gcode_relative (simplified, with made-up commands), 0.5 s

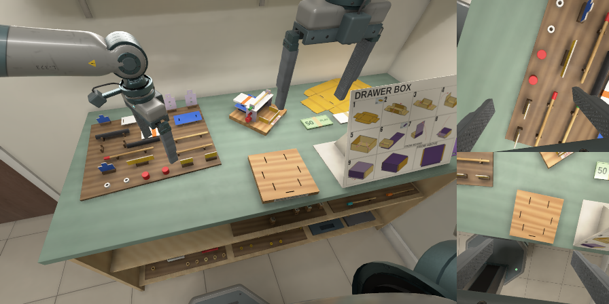R 443 -277 326, 0 0 -100, 0 -100 0, 128. L 571 76 136, 0 0 -100, 86 51 0, 128. Base. Camera 130 -20 576, 63 -16 -76, -24 -97 0

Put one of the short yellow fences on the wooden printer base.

T1 G91 G1 X0.2 Y0.2 Z0.0
T2 G91 G1 X0.2 Y0.2 Z-0.1
M100 (base) 36.1 120.3 -16.3
